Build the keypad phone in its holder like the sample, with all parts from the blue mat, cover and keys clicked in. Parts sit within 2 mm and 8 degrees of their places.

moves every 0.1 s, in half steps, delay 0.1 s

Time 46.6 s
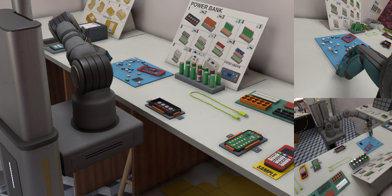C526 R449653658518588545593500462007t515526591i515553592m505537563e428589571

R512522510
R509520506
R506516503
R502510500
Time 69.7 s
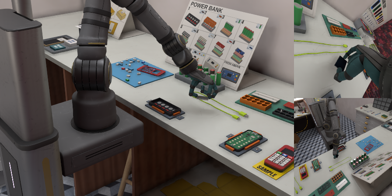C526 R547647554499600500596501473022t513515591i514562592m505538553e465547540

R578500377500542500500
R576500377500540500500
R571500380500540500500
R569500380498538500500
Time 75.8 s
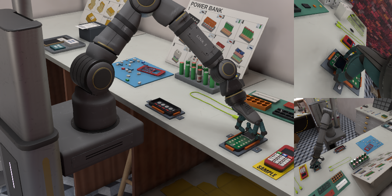C526 R576656508504600506565502424027t513512591i513566592m505537555e496560540

R500498500m500500505
R500494500m500500504
R498486498
R495478495
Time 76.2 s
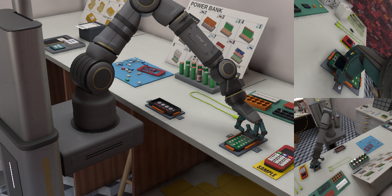C526 R576656508504600506565502424028t513511591i513567592m505536562e496559540

R490470490
R488468488
R488472488
R493482493
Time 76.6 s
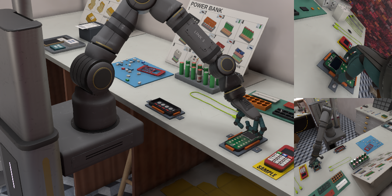C526 R574651507504600506565502424028t513511591i513567592m505536562e493557538

R496490497
hold
hold
hold
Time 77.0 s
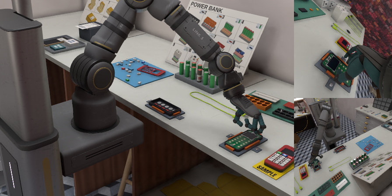C526 R574649506504600506565502424028t513511591i513567592m505536562e492555537

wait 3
R496498510500496500500t501506500i501494500
R490498523500490500500t502511500i502489500
R478496547500482500500t502511500i502488500
R468494572500472498500t501508500i500495500
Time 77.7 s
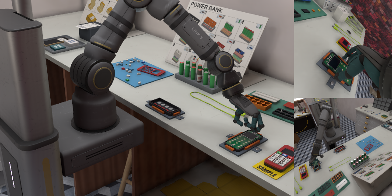C526 R573649508504600506567502426017t514518591i514560592m505536562e491555537

R453496600502462498500i500495500
R443496620502452498500t500504500
R435500633502446498500t499496499i500498499
R432500641502444498500t500499498i501495498m500500499
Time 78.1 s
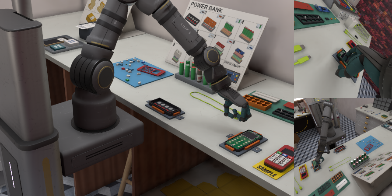C526 R566649523504600508580501441007t514525591i515554592m505536562e483552539

R429502642504444499500t500501500i500499500m500501500
R429502642504444501500
R427500642504442501500t500501501i500501501m500500501
R428500640504442501500t500502499i500497499m500500499
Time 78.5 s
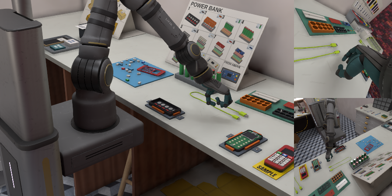C526 R555649545502600510595501467007t514525591i515552592m505537562e473549541

R424500639504442501500t501501500i500501500m500499500
R424500637504442501500i500501500
R422500637504442501500m500500501
R422500637504442501500
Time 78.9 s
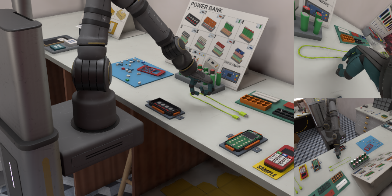C526 R543649567499599511600501498006t515526591i515552591m505536562e466547541

R420500637504442501500t500501500
R418500634506444501500
R417500632506444501500
R417498632506444501500
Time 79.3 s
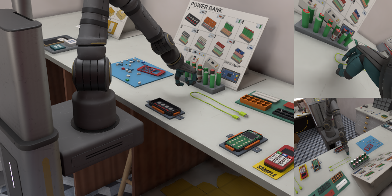C526 R531649588495599512596501528006t515527591i515553591m505536563e463547541

R415498630504442503500
R413498629504442503500
R411498629504442503500
R409500629506442503500
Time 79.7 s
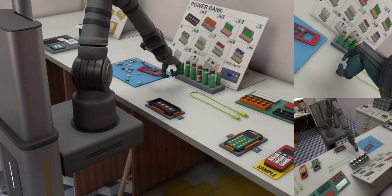C526 R518649608491599511583501556005t515527591i515553591m505536563e466548542

R410500627506442503500
R410500625505442505500
R408498624503444505500e574540529
R406498624503444505500
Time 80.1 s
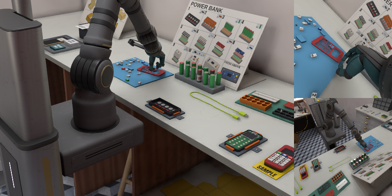C526 R503649628487599509562501579005t515527591i515553591m505536563e473551546

R406496624503444505500
R408498622505444505500
R411502619505446505500
R417506610503448505500
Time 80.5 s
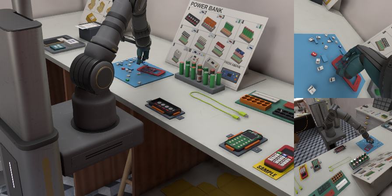C526 R488649647483598505535501594005t515527591i515553591m505536563e484559552

R427514593503456505500
R443520572501466504500
R464522547502478502500
R482520525502486502500
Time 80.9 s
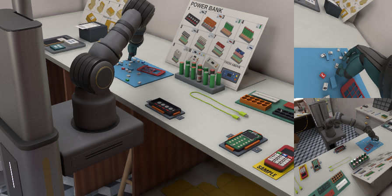C526 R477651662480598502513501599005t515527591i515553591m505536563e490573561

R492514511
hold
hold
hold
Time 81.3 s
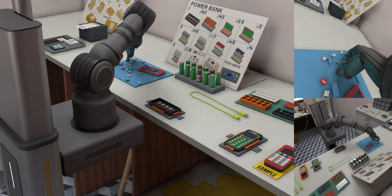C526 R475653664479598501508500600005t515527591i515553591m505536563e491578564

hold
hold
hold
R502498498
hold
R503498496
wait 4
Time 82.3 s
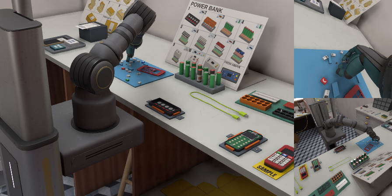C526 R475653664479598501508500600005t515527591i515553591m505536563e491578564

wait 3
R495504503
R491512507500502498500
R488518508
R489520506
R493518503
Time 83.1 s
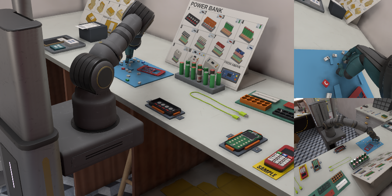C526 R474655665480598502509500600005t515527591i515553591m505536563e490579565

R496514501
R500510500
R500508500
hold
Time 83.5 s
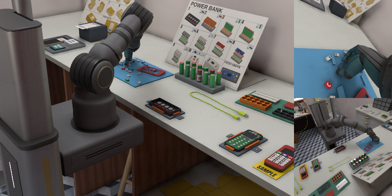C526 R473658665480598502509500600005t515527591i515553591m505536563e489580566

hold
hold
Rt500502500i500497500
Rt500504500i501495500
hold
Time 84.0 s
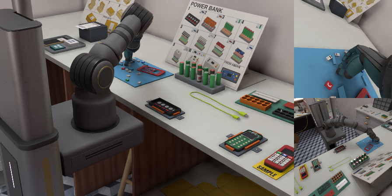C526 R473658665480598502509500600004t515528591i515551592m505536563e489581567

Rt500503500i501495500
Rt499503500i500495500
Rt500503500i500495500
Rt500504500i500496500
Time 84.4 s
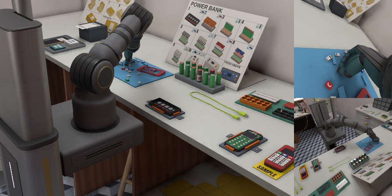C526 R473658665480598502509500600000t515532591i516545592m505536563e489581567

R502498498t500500499i500499499
Rt500502498i500498498m500500498
Rm500500497
Rt501503498i501497498
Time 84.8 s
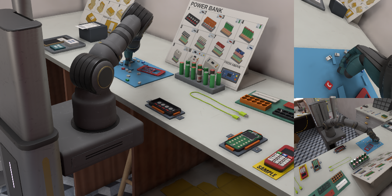C526 R473658665480598502509500600000t514531591i516545592m505537561e489581567

Rm500500497
hold
Rt500503499
hold
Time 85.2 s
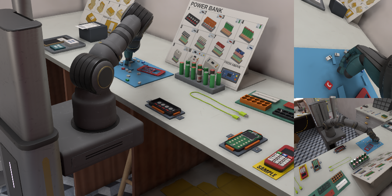C526 R473658665480598502509500600000t515531591i516545592m505537558e489581567

hold
R500496498
R500492498
R500488498
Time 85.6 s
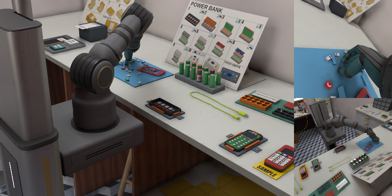C526 R473658665480598502509500600000t515531591i516545592m505537558e489581567

R502484498
R505482495
R508480491500502500500
R510480488500504500500
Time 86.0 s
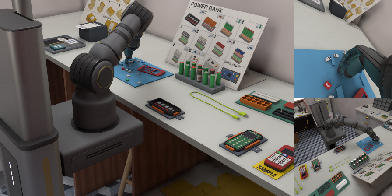C526 R473656665480598502509500600000t515531591i516545592m505537558e489580566

R511480486500506500500
R513484484500506500500
R515486484498506500500
R515488482498506500500
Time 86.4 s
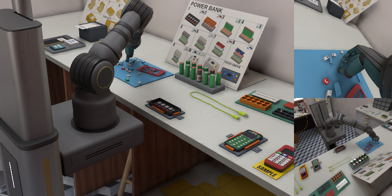C526 R474653663480598502512500599000t515531591i516545592m505537558e489576564

R516490480498506500500
R516492478498508500500
R518492479500508500500
R517492481500508500500
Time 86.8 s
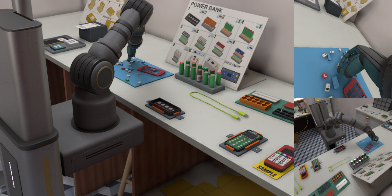C526 R477652660480598502516501599000t515531591i516545592m505537558e489573562

R517492481498508500500
R516492480498508500500
R516492478498508500500
R518494477498508500500
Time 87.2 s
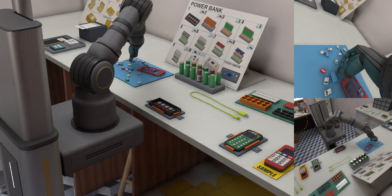C526 R479651657481598502520502598000t515531591i516545592m505537558e489570560

R520496475498510500500
R523498473498510500500
R521498473498510500500
R523498473498510500500
